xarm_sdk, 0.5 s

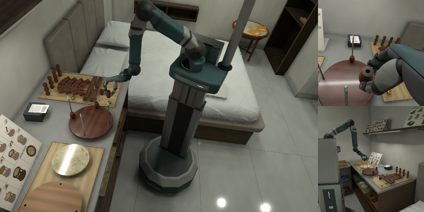R 311 -416 1067, 47 -4 -88, -8 -100 1, 28, tips 15 23 124, 24 65 126, 7 66 125. Base. Camera 1148 271 2048, -66 -26 -71, -46 88 11
arm.set_servo_cartesian([311.2, -415.6, 1066.8, 179.5, -27.9, -4.2])
arm.set_gripper_position(247)
arm.move_thumb(14.9, 23.0, 124.5)
arm.move_index(24.2, 65.3, 126.0)
arm.move_middle(6.6, 66.5, 124.9)
base.move(0.0, 0.0, 0.0)

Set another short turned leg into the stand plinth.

arm.set_servo_cartesian([350.9, -388.7, 1072.3, 180.0, -28.0, 1.1])
arm.set_gripper_position(119)
arm.move_thumb(16.7, 36.8, 121.6)
arm.move_index(22.7, 56.4, 123.7)
arm.move_middle(6.5, 61.7, 123.1)
